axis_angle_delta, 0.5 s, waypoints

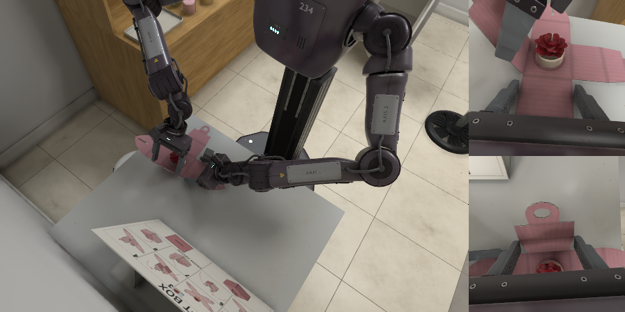R 528 -113 62, 45 7 -89, 17 -99 0, 81. L 464 -50 15, 14 -76 -64, -98 -19 0, 83. Base. Camera 801 341 938, -43 -31 -85, -65 76 6

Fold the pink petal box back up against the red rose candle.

right position: -3.7 -0.6 -0.6; rotation: 0.17 -0.99 0.01 15.9; gripper: 7.8
left position: 0.0 0.0 -0.3; rotation: 0.89 0.16 0.44 0.4; gripper: 8.0
base: 0.0 0.0 0.0
